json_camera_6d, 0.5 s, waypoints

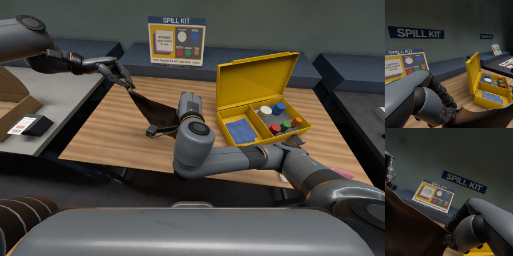R -37 -64 455, -24 7 97, 21 -97 12, 0, tips 15 38 124, 24 49 124, 6 48 125, -14 43 56. L -241 -170 484, 63 59 51, -47 80 -37, 0, tips 15 -37 124, 24 -48 124, 6 -48 125, -14 -42 56. Base. Head 0 55. Camera 660, 0 -57 -82
{"right": {"position": [-0.037, -0.064, 0.455], "rotation": [-0.948, -0.231, -0.221, 0.209, -0.971, 0.119], "gripper": 0.000, "thumb": [0.015, 0.038, 0.124], "index": [0.024, 0.049, 0.124], "middle": [0.006, 0.048, 0.125], "ring": [-0.014, 0.043, 0.056]}, "left": {"position": [-0.241, -0.170, 0.484], "rotation": [0.624, 0.007, -0.782, -0.468, 0.805, -0.366], "gripper": 0.000, "thumb": [0.015, -0.037, 0.124], "index": [0.024, -0.048, 0.124], "middle": [0.006, -0.048, 0.125], "ring": [-0.014, -0.042, 0.056]}, "base": [0.000, 0.000, 0.000], "head": [0.001, 0.961]}

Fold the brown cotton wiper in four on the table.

{"right": {"position": [-0.033, -0.031, 0.424], "rotation": [-0.989, -0.134, -0.069, 0.128, -0.988, 0.088], "gripper": 0.000, "thumb": [0.019, 0.058, 0.117], "index": [0.023, 0.040, 0.120], "middle": [0.006, 0.040, 0.120], "ring": [-0.013, 0.042, 0.056]}, "left": {"position": [-0.248, -0.140, 0.496], "rotation": [0.534, -0.075, -0.842, -0.535, 0.741, -0.405], "gripper": 0.000, "thumb": [0.019, -0.057, 0.116], "index": [0.023, -0.039, 0.121], "middle": [0.006, -0.040, 0.121], "ring": [-0.013, -0.042, 0.057]}, "base": [0.000, 0.000, 0.000], "head": [0.001, 0.961]}
